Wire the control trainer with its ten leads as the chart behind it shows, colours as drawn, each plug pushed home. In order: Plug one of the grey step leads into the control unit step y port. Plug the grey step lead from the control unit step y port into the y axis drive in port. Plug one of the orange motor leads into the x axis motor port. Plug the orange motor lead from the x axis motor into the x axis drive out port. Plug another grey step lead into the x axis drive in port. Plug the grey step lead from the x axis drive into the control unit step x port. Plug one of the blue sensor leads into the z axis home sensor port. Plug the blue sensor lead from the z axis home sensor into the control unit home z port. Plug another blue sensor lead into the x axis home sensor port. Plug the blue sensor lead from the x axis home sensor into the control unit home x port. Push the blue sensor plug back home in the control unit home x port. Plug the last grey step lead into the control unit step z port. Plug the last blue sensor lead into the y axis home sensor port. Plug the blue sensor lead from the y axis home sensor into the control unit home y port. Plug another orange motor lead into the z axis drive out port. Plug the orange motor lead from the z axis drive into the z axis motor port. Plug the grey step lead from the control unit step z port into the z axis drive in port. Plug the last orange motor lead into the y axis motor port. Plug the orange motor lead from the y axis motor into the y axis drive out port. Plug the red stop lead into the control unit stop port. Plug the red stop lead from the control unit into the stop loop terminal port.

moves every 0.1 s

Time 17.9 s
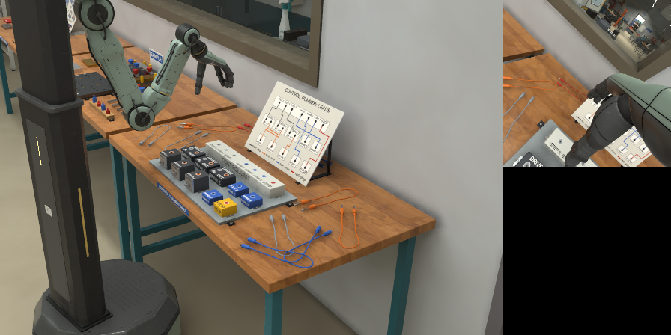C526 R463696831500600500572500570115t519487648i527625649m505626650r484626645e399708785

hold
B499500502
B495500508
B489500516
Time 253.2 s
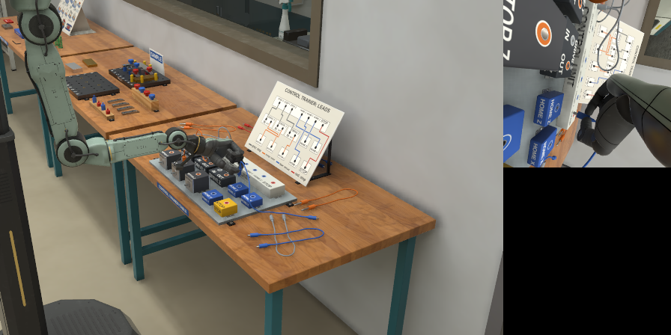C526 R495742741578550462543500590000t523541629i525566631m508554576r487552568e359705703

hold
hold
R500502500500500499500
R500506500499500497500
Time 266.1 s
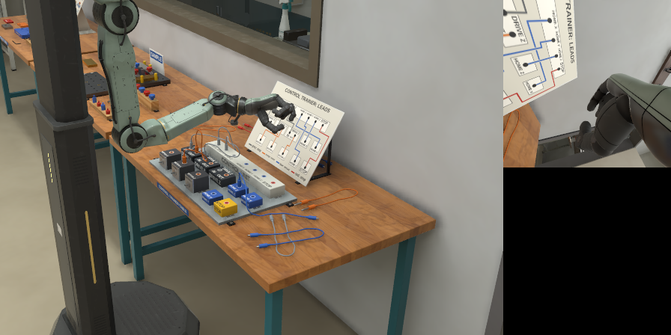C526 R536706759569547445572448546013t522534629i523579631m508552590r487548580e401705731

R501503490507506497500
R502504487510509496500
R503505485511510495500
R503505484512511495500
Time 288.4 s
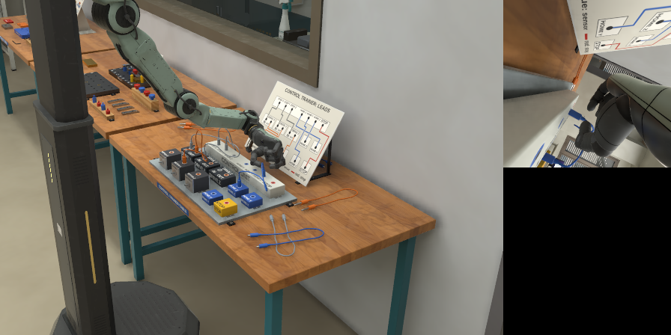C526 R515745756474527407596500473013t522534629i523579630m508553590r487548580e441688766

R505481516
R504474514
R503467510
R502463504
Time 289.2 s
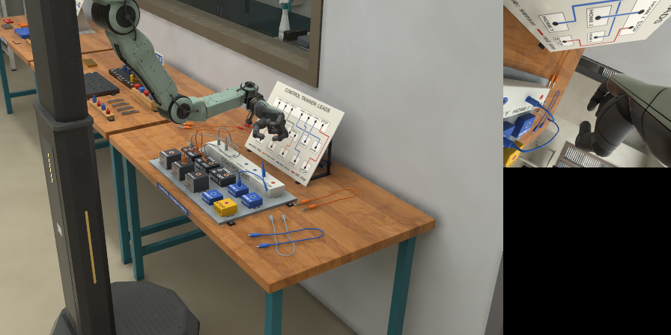C526 R517719760479531407598503479013t522534629i523579630m508553590r487548580e435693762

R497480482503491503500
R497484479504489504500
R497487477505487505500
R497488474506486505500
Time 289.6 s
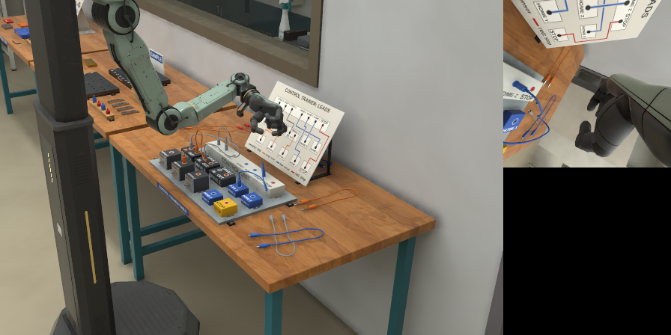C526 R517712752493537407599510496013t522534629i523579630m508553590r487548580e425699751

R497489472507485505500
R497491472507485505500
R496493472507485504500
R496495471507485504500
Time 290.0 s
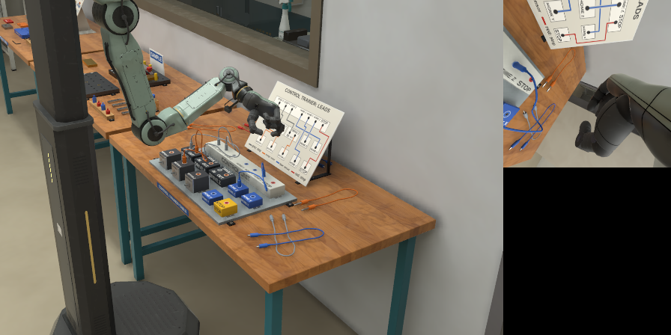C526 R516708740511547412596517521013t522534629i523579630m508553590r487548580e414704739

R496497471507485505500
R496498472507485505500
R497499472507485505500
R497501472507486505500
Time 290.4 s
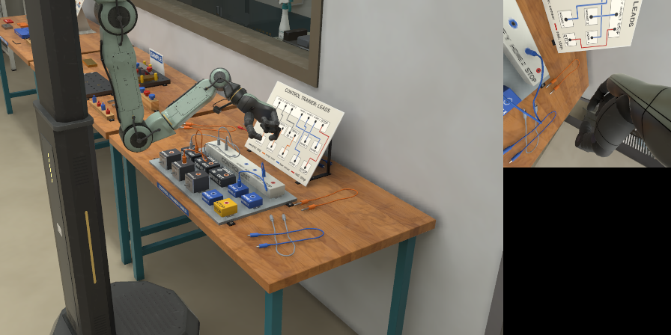C526 R516708727526558423587521545013t522534629i523579630m508553590r487548580e405705732

R497502472507486505500
R497502473507486504500
R497503474506486504500
R497505475506487505500
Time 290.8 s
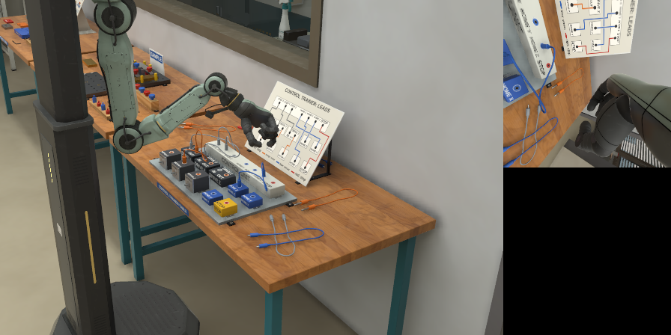C526 R515709716537567436573521565013t522534629i523579630m508553590r487548580e401705729

R497506475507487505500
R497507474507486505500
R497509473507486505500
R498510473507486505500
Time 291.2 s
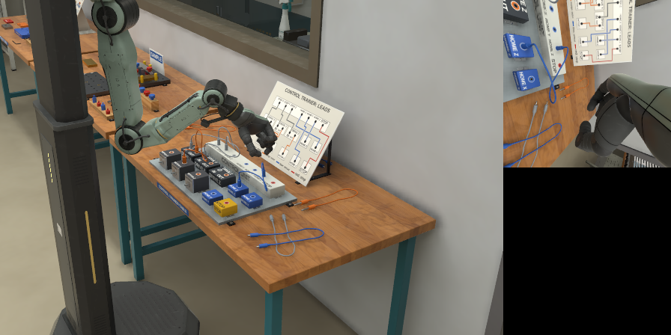C526 R514712705544576452556518581013t522534629i523579630m508553590r487548580e405705727

R498512473507485505500
R497514473508485506500
R497516473508486506500
R498518473507486506500
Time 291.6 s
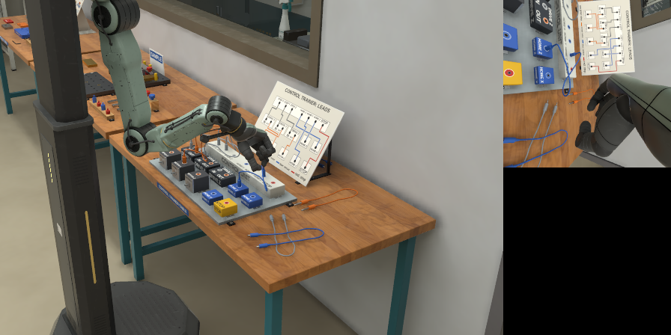C526 R513719694547584473535511593013t522534629i523579630m508553590r487548580e414704720

R498520473507485506500
R497523474507485506500
R497527475507486506500
R498531478507486505500
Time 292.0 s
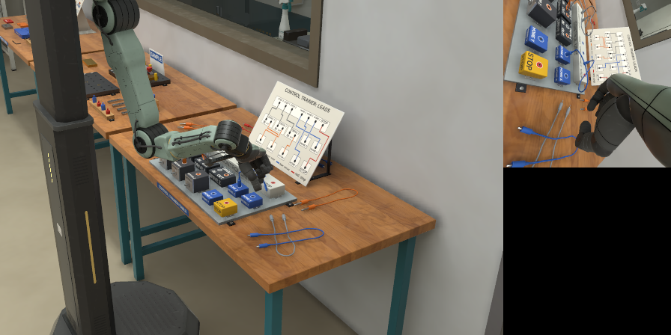C526 R512730683544590493511502599013t522534629i523579630m508553590r487548580e424700708

R498532480506487505500
R498534484505489504500
R498537487504491504500
R498536490502494503500
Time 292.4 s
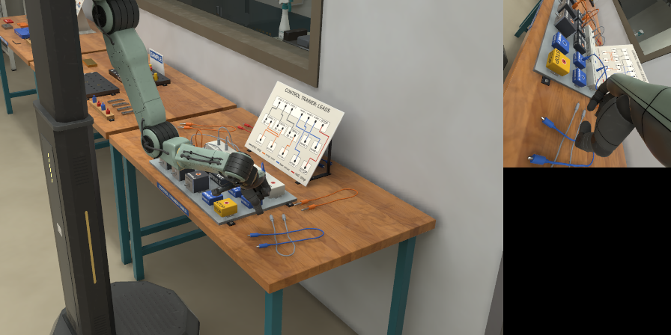C526 R511745676538592509493493600013t522534629i523579630m508553590r487548580e432695699

R499532493501496502500
R499524496
R499515498500499501500
R499508499
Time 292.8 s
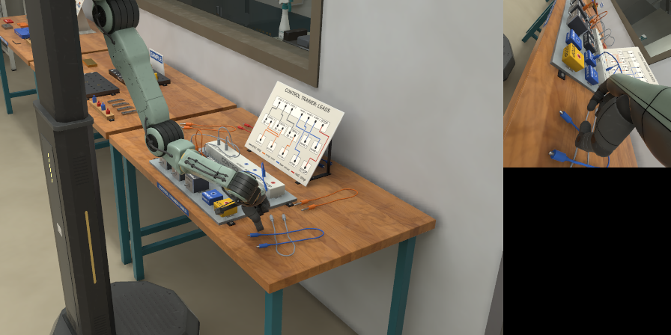C526 R510756674536593512489491599013t522534629i523579630m508553590r487548580e435692695

hold
hold
R500500500
hold
hold
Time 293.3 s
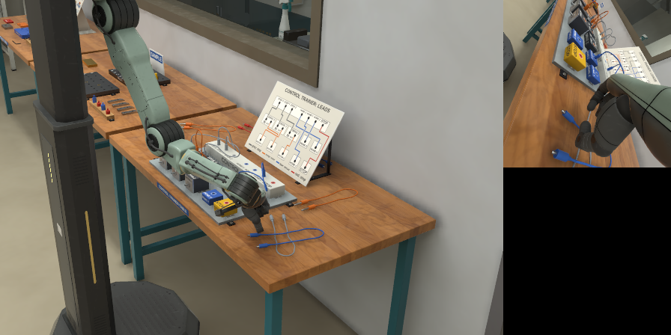C526 R510757674536593512489491599013t522534629i523579630m508553590r487548580e436692695

R500504500
R500508501500499499500t500503500i500497500
R500512501500498499500t500503499i500497499m500500499r500500499
R500516501500497500500t499500500i500499500m500499500r500501500
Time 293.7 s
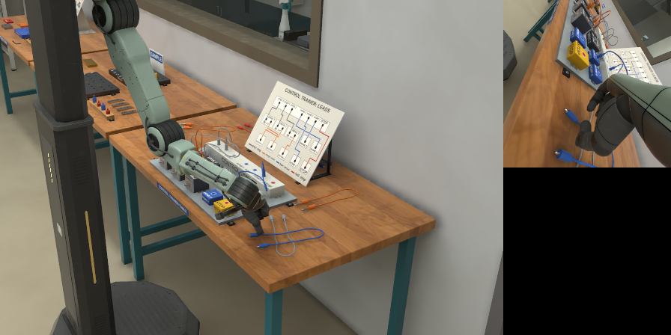C526 R510760674536592513488491599010t522536628i523577630m508553590r487548579e436691694

R500516501t500499500i500499500
R499514501499499500500t501503499i501495499m500500498r500500499
R500511500t501500500i500499500m500501500r500499500
R500508500t500501500i500499500
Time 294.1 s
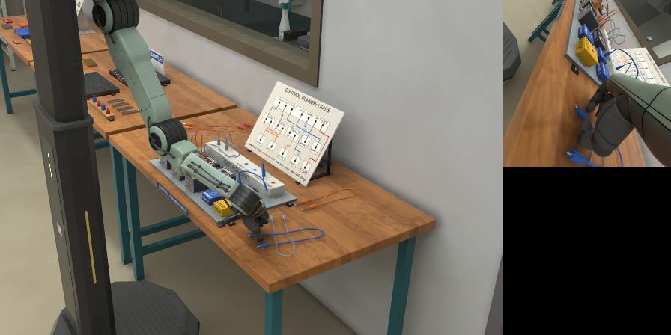C526 R510767675536592513485492599007t523537628i524574630m508553588r487548579e438690693

R500506500i499502501m500500501r500500501
R500504500
Rt500500501i500501500
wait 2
Rt500502501i500497500
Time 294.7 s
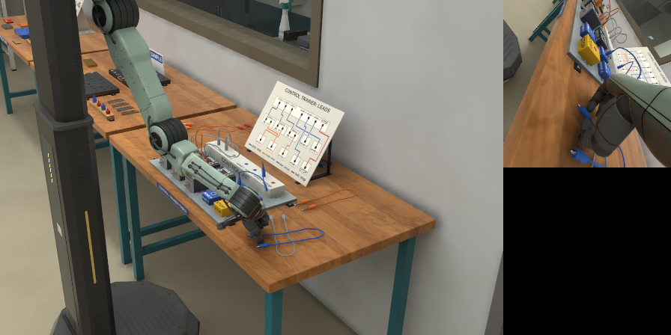C526 R510768674536592512485493599007t522538628i524576630m508553589r487548580e439689692

Rt500503501i501495500
Rt500503501
Ri500495501
R499502501t500502501i500496501
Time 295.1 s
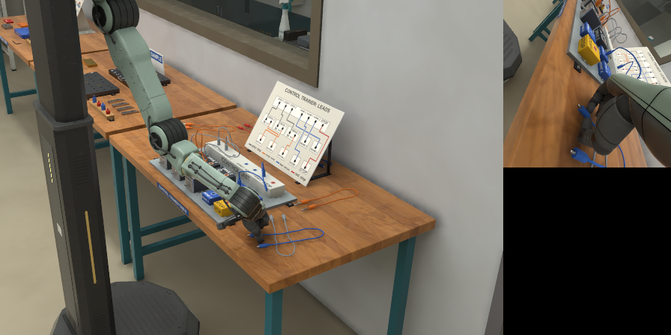C526 R510768674536592512485492599002t522541628i524571630m508553589r487548580e439689692

Rt500502500i500495500
Rt500499500i500499500
Rt501501498i501497498m500500498r500500498
Rt501502498m500500496r500500496
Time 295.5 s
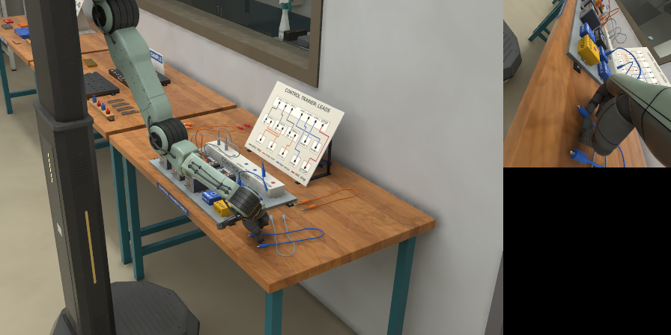C526 R510768675536592513485492599001t522541628i524569631m508553589r487548580e439689692

Rt501503499i501496499
Rm500500496r500500496
Rm500500496r500500497
Rm500500496r500500497
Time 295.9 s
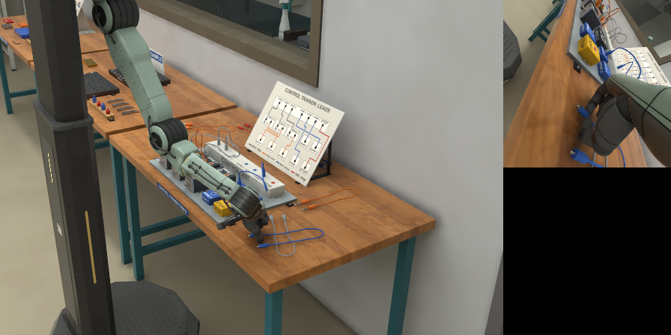C526 R510768675536592513485492599000t522541628i525568630m508553583r487548574e439689692

Rt500503499m500500496r500501497
hold
Rt501506498i501494498m500501498r500501498
R499500500t501510496i501491496m500501498r500501498
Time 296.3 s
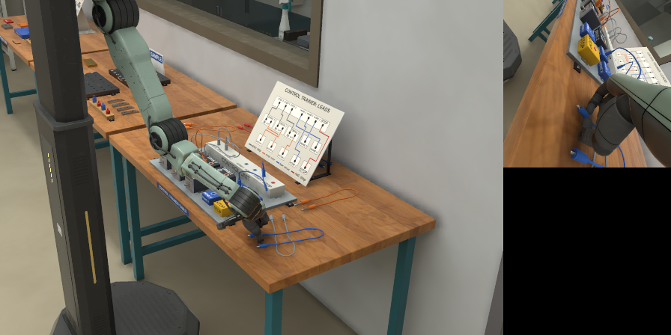C526 R510768675536592513485492599000t522542628i525568630m508553579r487549571e439689692

R499498500i501490495m500501498r500501498
R500495500i501491496m500500498r500501498
R500492500t501505498i501495498m500500498r500501498
R500491501i501496499
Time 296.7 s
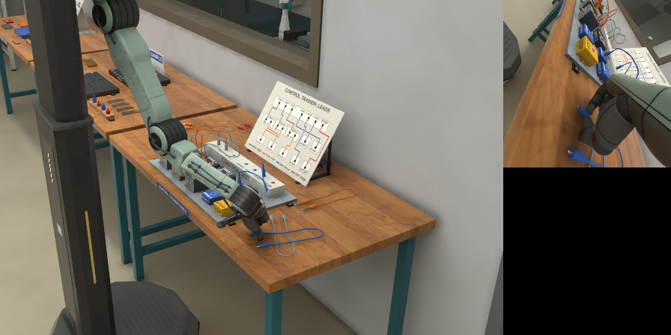C526 R510766674536592513485492599000t522542628i525567630m508554577r487551568e438690693

R500490501i501496498
R500490500
R500491500t501505498
R500493500
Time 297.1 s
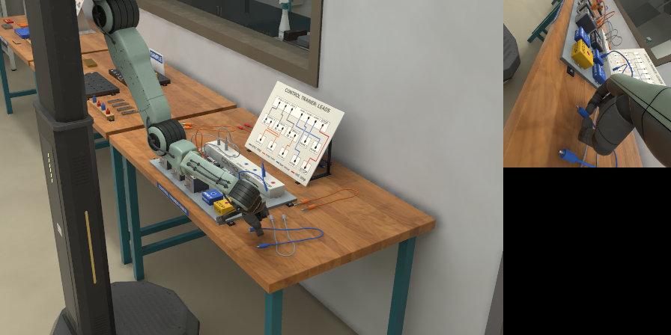C526 R510762675536592513485492599000t522542628i525568631m508554576r487551568e437691694

R500496500
R500498500
hold
hold
